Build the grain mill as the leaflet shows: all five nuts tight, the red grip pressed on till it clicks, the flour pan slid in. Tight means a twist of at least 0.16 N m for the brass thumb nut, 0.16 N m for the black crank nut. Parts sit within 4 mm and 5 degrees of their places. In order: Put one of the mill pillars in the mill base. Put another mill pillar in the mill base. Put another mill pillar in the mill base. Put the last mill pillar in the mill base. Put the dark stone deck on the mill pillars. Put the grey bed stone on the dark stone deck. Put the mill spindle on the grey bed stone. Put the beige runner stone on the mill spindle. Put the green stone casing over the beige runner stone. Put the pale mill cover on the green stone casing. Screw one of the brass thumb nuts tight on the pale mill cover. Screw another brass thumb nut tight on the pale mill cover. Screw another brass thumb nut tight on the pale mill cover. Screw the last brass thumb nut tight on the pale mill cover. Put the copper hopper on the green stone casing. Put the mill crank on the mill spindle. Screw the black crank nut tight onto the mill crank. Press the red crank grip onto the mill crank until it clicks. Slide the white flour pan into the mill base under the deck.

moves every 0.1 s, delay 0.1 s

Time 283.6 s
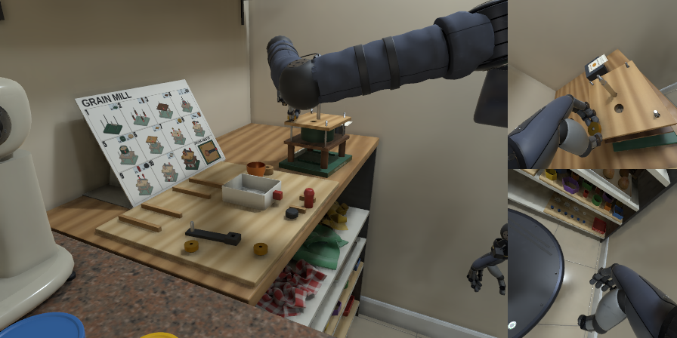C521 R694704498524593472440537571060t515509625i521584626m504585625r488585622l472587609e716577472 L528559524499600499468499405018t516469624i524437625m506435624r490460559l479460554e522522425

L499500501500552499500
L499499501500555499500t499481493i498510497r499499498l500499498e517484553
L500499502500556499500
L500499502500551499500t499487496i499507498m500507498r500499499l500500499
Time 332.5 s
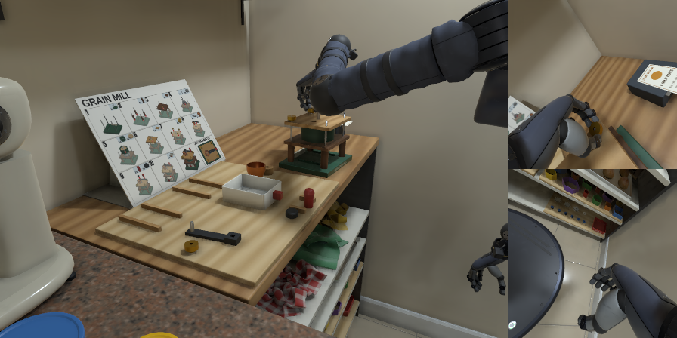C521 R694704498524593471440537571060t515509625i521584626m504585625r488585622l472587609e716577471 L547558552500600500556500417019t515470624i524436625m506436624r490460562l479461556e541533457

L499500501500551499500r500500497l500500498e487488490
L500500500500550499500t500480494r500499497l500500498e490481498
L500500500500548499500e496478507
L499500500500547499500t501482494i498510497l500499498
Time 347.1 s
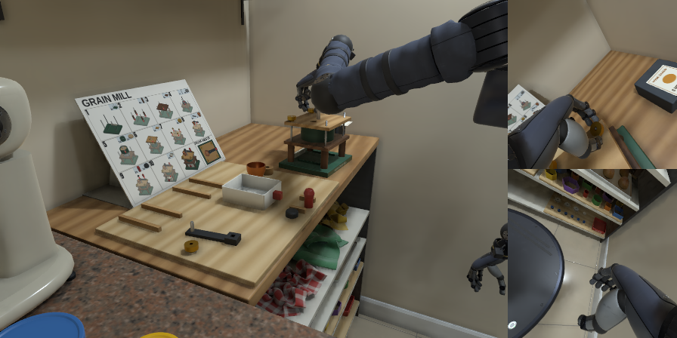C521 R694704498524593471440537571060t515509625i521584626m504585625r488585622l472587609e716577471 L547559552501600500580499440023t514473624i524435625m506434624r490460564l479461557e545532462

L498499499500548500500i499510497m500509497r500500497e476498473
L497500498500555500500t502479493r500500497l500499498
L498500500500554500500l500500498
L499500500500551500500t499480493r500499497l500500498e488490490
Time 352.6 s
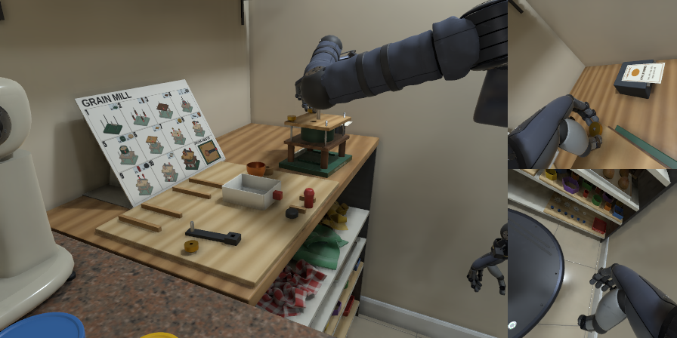C521 R694704498524593471440537571060t515509625i521584626m504585625r488585622l472587609e716577471 L547559553500600499537500407022t514472625i524435625m507434625r490460566l479461560e536528454

L498500500500548499500
L499499501500548500500t499480493i499511497m500510496r500500497l501499497
L501499501501548500500t494481494i499512497r500500497
L501499500501548499500t490482494i499513497l500500498
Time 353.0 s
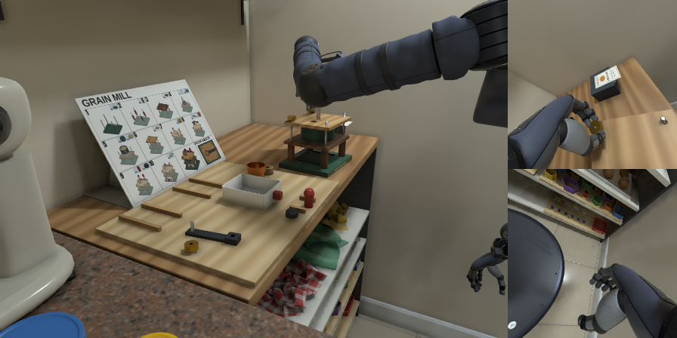C521 R694704498524593472440537571060t515509625i521584626m504585625r488585622l472587609e716577472 L547559552499600499470498405017t525468623i523434625m505438624r490460562l479461556e535526453

L500499499500547499500t487482494m501507498r500500497l500500498
L501499499500536499500
L504499498500518499500t489485494i498513496m501505498r500499497l500499498
L504499497500506499500t488486495i499510497m501502499l500499498
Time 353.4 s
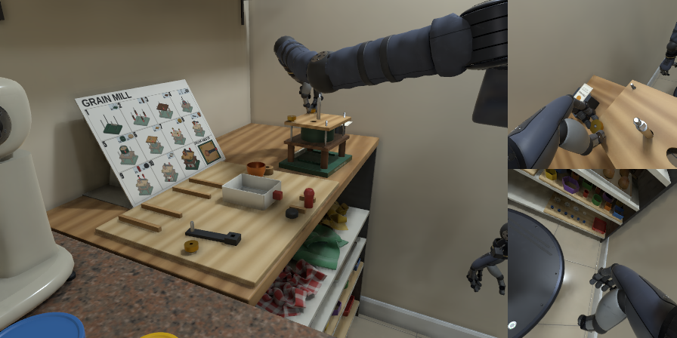C521 R694704498524593471440537571060t515509625i521584626m504585625r488585622l472587609e716577471 L546559553500600500420500441016t523467624i524433626m505440624r490460559l479460554e542520466

Lt487488495m501501499
Lt487488496i499510497r500499499l500499499
Lt494494499i499506499m501501500
Lt509501501i499500500m500501500r500500501l500500501
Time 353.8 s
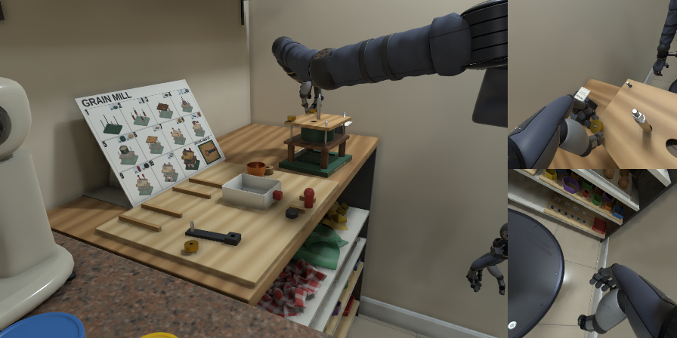C521 R694704498524593471440537571060t515509625i521584626m504585625r488585622l472587609e716577472 L546559553501600500417501444016t513467623i524432626m505439624r490459557l478459552e543519467

L503498497t509503501i500498500m500498500r500501501
Lt509503500i500497500m500496500
Lt505503500i500497500m500495500
Lt501507500i500495500m500490501r500500502l500500501
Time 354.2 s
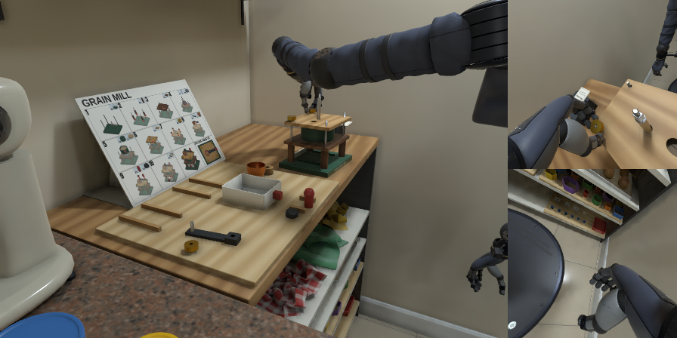C521 R694704498524593471440537571060t515509625i521584626m504585625r488585622l472587609e716577472 L546559553501600500417501445021t519471624i524430626m505439624r490460558l478459553e544519467

Lt497507500i500497500m501490501r500501503l501501504
L500500499t495506500i500499500m501493501r500499505l500501503
Lt495503500r500500504l500500503
Li500501500m501500500r500499503l500500503
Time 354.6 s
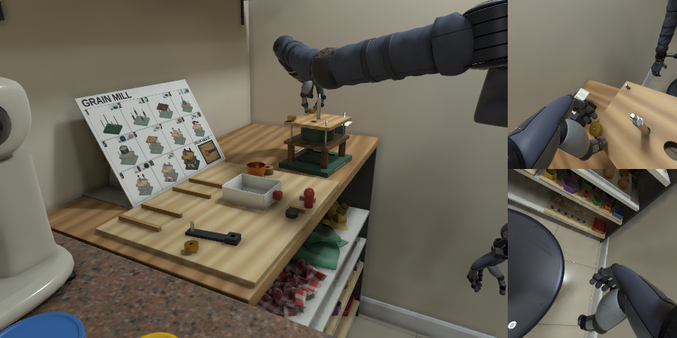C521 R694704498524593471440537571060t515509625i521584626m504585625r488585622l472587609e716577471 L547559552501600500417500445036t519478624i524427626m506427625r491460561l479460556e544519467

Ll500500502
Lt499500500r500500502l500500502
hold
Lr499500502l501500501
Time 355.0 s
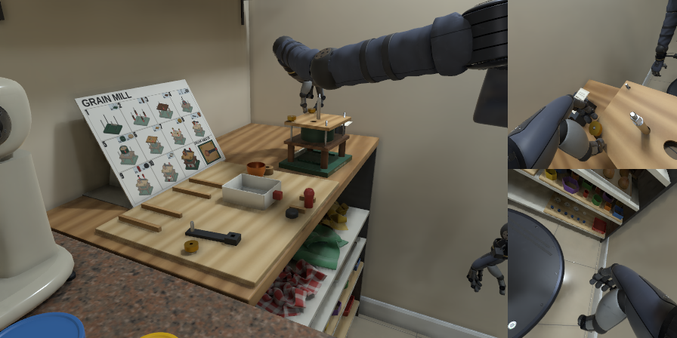C521 R694704498524593471440537571060t515509625i521584626m504585625r488585622l472587609e716577472 L547559552501600500417501445037t516479624i524427626m506427625r491459564l478460558e544519467

L500495500l501501501
L500486500r500500501
L499473497500496501500
L498461491500491500500
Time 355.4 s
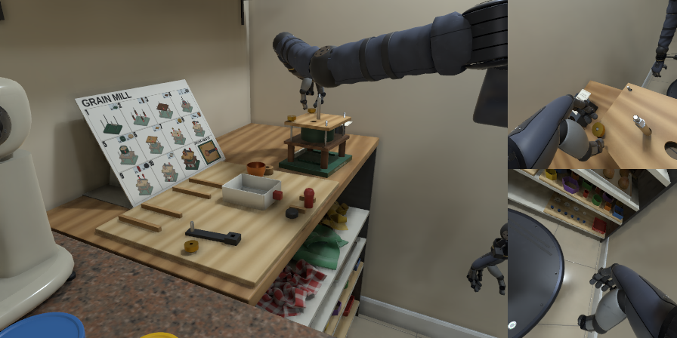C521 R694704498524593471440537571060t515509625i521584626m504585625r488585622l472587609e716577472 L547554553501600500417500444036t515479624i524427626m507427625r490460566l479461560e543518467

L495458480500487500500
L493462467500484500500e469497463
L491472457500483500500t500501500e467500452
L489481451500483499500e471506447
